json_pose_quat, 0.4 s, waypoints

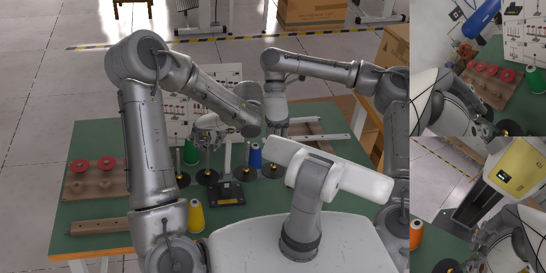R 556 -116 224, 0 0 -100, -99 14 0, 13, tips 16 36 134, 26 65 135, 7 65 135, -11 43 71. L 550 93 227, 0 0 -100, -44 -90 0, 14, tips 16 -36 134, 25 -67 136, 7 -67 136, -10 -43 71. Base. Camera -358 210 1028, 76 -9 -64, -12 -99 -1
{"right": {"position": [0.556, -0.116, 0.224], "rotation": [0.002, 0.654, -0.756, 0.001], "gripper": 0.013, "thumb": [0.016, 0.036, 0.134], "index": [0.026, 0.065, 0.135], "middle": [0.007, 0.065, 0.135], "ring": [-0.011, 0.043, 0.071]}, "left": {"position": [0.550, 0.093, 0.227], "rotation": [0.002, -0.974, 0.225, 0.000], "gripper": 0.014, "thumb": [0.016, -0.036, 0.134], "index": [0.025, -0.067, 0.136], "middle": [0.007, -0.067, 0.136], "ring": [-0.010, -0.043, 0.071]}, "base": [0.000, 0.000, 0.000]}

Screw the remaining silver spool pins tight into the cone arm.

{"right": {"position": [0.556, -0.115, 0.227], "rotation": [0.003, 0.640, -0.768, 0.000], "gripper": 0.003, "thumb": [0.017, 0.041, 0.134], "index": [0.026, 0.058, 0.136], "middle": [0.007, 0.059, 0.135]}, "left": {"position": [0.555, 0.095, 0.227], "rotation": [0.003, -0.970, 0.245, 0.001], "gripper": 0.005, "thumb": [0.017, -0.041, 0.134], "index": [0.025, -0.060, 0.135], "middle": [0.007, -0.061, 0.135], "ring": [-0.010, -0.043, 0.072]}}
